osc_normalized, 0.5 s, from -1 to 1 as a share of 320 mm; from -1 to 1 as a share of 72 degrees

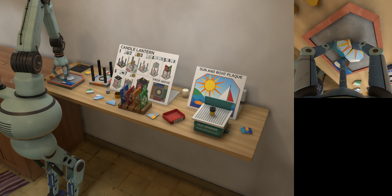R 343 152 40, 0 0 -100, 52 -85 0, 58, tips 0 -37 146, 32 18 146, -33 19 147. Base. Camera -874 -1161 848, 76 41 -51, 47 -88 -2

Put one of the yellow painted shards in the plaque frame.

[0.156, -0.070, 0.090, 0.000, -0.001, 0.101, 0.18, 0.000, 0.000, 0.000, 0.000, 0.000, 0.000, 0.006, -0.005, 0.000, 0.000, 0.000, 0.000]
